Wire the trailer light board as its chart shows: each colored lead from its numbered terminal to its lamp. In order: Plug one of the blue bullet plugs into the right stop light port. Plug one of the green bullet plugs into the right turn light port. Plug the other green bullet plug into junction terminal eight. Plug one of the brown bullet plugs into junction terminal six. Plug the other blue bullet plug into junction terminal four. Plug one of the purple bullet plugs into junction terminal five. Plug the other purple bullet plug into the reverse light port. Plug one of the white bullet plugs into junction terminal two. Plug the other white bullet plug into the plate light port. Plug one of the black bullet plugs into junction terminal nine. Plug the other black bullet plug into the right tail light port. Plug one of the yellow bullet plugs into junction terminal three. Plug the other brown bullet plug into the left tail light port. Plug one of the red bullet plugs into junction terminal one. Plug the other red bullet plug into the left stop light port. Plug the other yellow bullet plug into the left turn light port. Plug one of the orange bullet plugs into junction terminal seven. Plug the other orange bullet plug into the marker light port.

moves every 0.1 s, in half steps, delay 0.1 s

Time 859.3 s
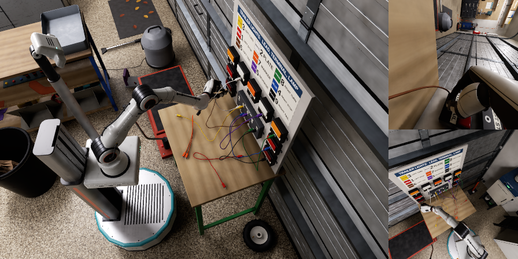C558 R527865557582550530466500594000t522553676i524581679m509564588r486561579l469559572e425759464

Ri503477492
hold
Rt503524491i504476491
R504496498i504475490
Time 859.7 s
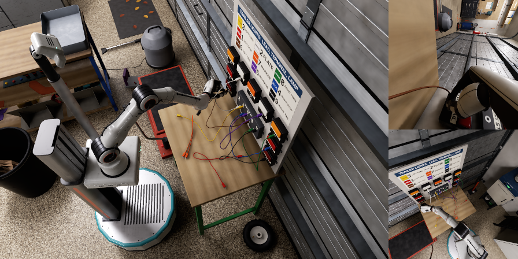C558 R527865557581550530466500594000t522553676i523581679m509564588r486561579l469559572e425759464

R507496497
R510496497
R513496498
R513496500
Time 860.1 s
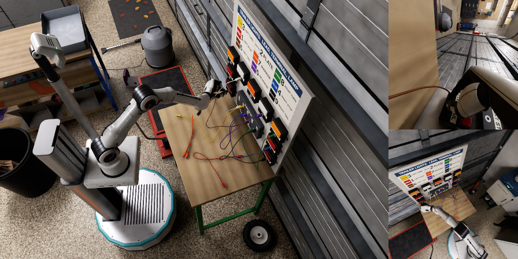C558 R527865557581550530465500594000t522553676i523581679m509564588r486561579l469559572e425759464

R515496499
R518498500
R521498501
hold
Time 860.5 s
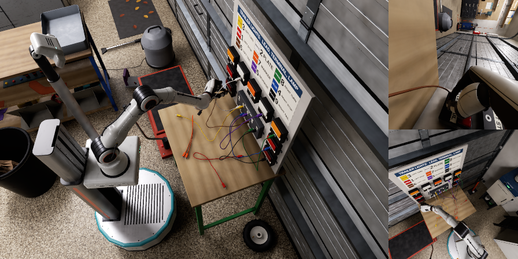C558 R529865558581550530465500594000t522553676i522581679m509564588r486561579l469559572e426760464

Rt502523492i505473490
hold
hold
R504498498
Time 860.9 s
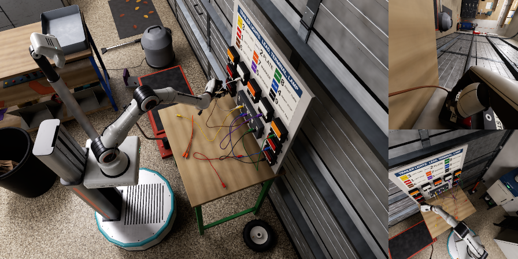C558 R529865557581550530465500594000t523553676i525580679m509564588r486561579l469559572e426760464

R497498495
R495498494
R493498495
hold
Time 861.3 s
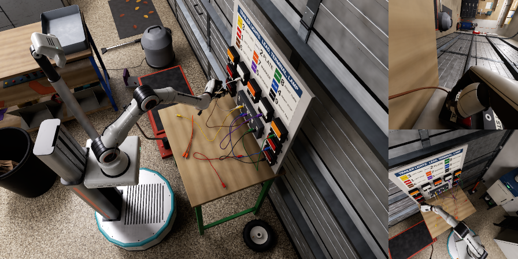C558 R528865557582549530466500594000t522553676i525580679m509564588r486561579l469559572e426759464

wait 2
R496498495t502516495i501483494
Rt501504499i500496499
R498498496t500499500i500501500
Rt501499500i501501500
Rt500498500i500501500
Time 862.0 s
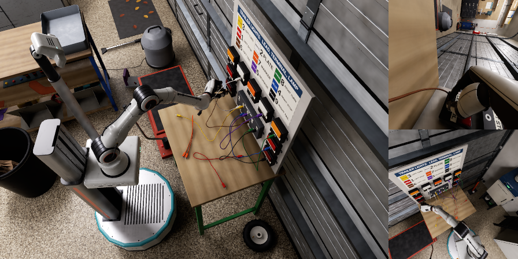C558 R528865557582549530466500594000t521551677i525582680m509564588r486561579l469559572e425759464

R494496496t500498500i500502500
R471486490t500493500i499507499m500500503r500499502l500499502
R444478480t500495500i498507498m500496506r501495505l501497507
R421474474t500497500i498504499m500499507r500499507l501498505
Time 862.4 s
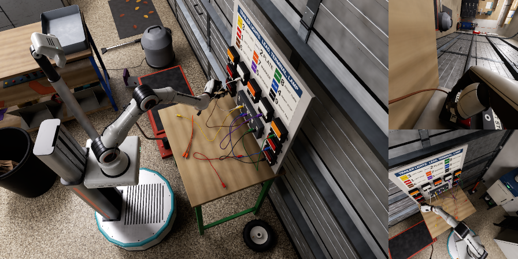C558 R526864556582550530466500594005t521548677i525585680m509564589r486561579l469559572e424757463

R406482470m500499510r500499505l502497505
R396488468i499499500m500500508r499499509l501499506
R392492465i499498500m500501506
R393494463498500501500m500500503r500499506l500501504
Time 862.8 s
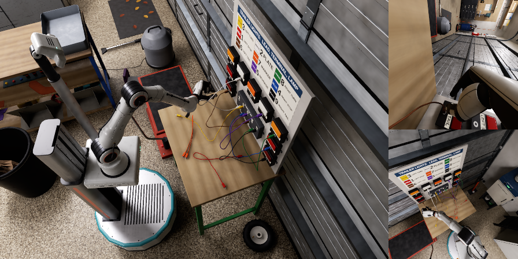C558 R507860550582549530466500594009t521545677i523589679m509562600r486558587l470555579e414746459

R400494457497500504500m499500503l500500502
R419494437496506506500
R445496418497514508500m500500503
R486498407501524506500l501500501
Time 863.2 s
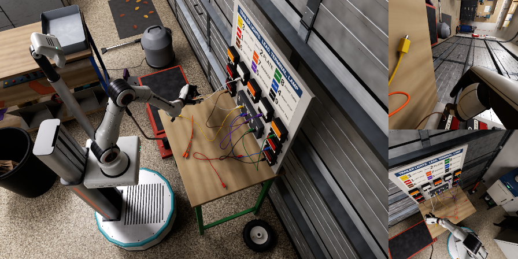C558 R486859540581551528467500594008t521545677i522588679m509562604r486557593l469555584e402736454

R522500403502530504500m500500501
R542500402501532502500
R546500402500534500500
R543498401500536500500
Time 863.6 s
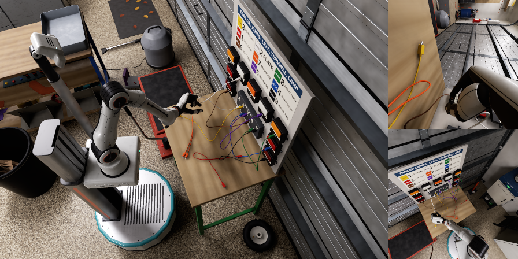C558 R488860519583554513486498599008t521545677i522587679m509562606r486557594l470555585e398733447

R540498399499534498500
R535500399499534498500
R532502396499536498500
R529500395499536498500
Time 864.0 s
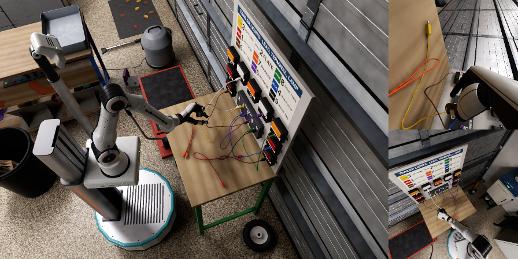C558 R497860497584554493510497599008t521545677i522587679m509562606r486557594l470555585e398731442

R524500393497534499500
R519500393497534499500
R514500391496536497500
R510502391495536498500
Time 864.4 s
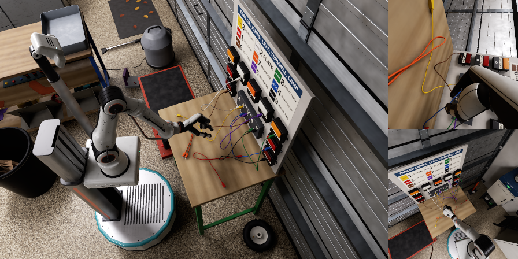C558 R502860473580554473534497594008t521545677i522587679m509562606r486557594l470555585e398731438

R510502391496534500500
R510502393496536500500
R512502392495536498500
R515502393495536498500
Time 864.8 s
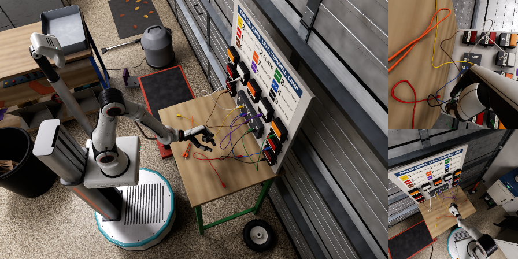C558 R504861449570553453556499583008t521545677i522587679m509562606r486557594l470555585e398730435

R519504393496538497500
R526504397496538497500
R533506402496536497500
R540510412496530497500
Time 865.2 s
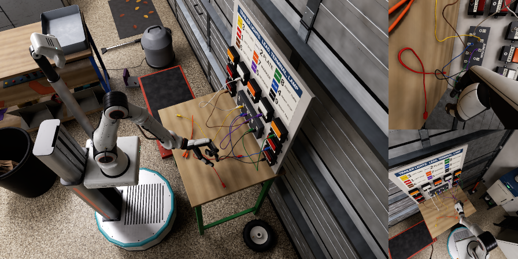C558 R508862425556552436575499566008t521545677i522587679m509562606r486557594l470555585e403732432

R541518425496524497500
R534528446497516499500
R524538466498510501500
R512542483
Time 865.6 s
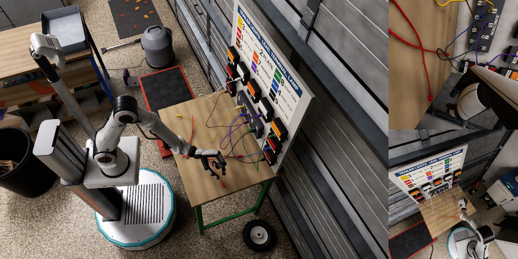C558 R515867409544551426586500551008t521545677i522587679m509562606r486557594l470555585e413737430

R504538494
R499520498
hold
hold
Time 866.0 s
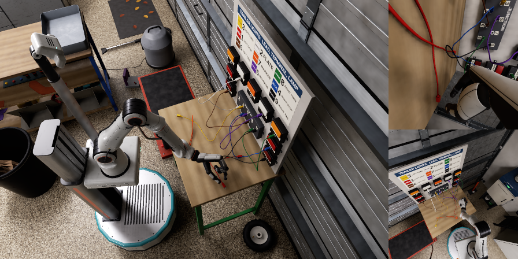C558 R517874407542550425587500549008t521545677i522587679m509562606r486557594l470555585e420742431

hold
R499500498
hold
hold
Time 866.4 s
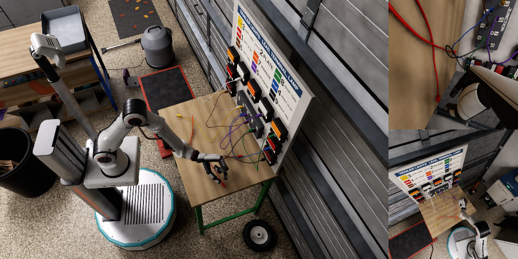C558 R517874407543550425587500549008t521545677i522587679m509562606r486557594l470555585e420742431

hold
hold
hold
hold
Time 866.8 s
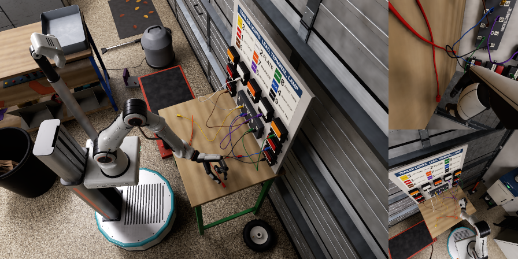C558 R517874407543550425587500549008t521545677i522587679m509562606r486557594l470555585e420742431

hold
hold
R502512495499504498500
R505526491499508498500
